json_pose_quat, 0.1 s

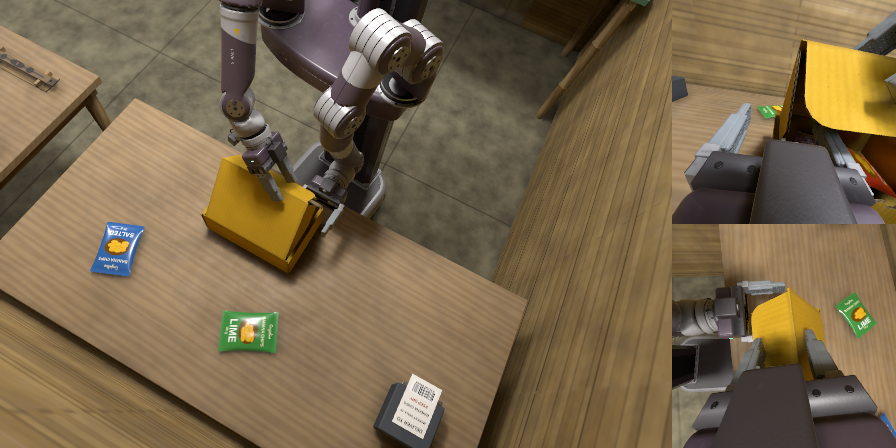R 414 101 208, 11 59 -80, 96 15 25, 58. L 421 179 126, 99 10 8, 10 -99 -2, 90. Base. Camera 778 423 1114, -37 -17 -91, -58 81 8
{"right": {"position": [0.414, 0.101, 0.208], "rotation": [0.147, -0.589, -0.743, -0.283], "gripper": 0.058}, "left": {"position": [0.421, 0.179, 0.126], "rotation": [0.046, -0.678, -0.027, -0.733], "gripper": 0.090}, "base": [0.000, 0.000, 0.000]}

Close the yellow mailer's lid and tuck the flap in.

{"right": {"position": [0.414, 0.100, 0.207], "rotation": [0.147, -0.590, -0.742, -0.282]}, "left": {"position": [0.421, 0.179, 0.125], "rotation": [0.047, -0.678, -0.028, -0.733], "gripper": 0.091}}
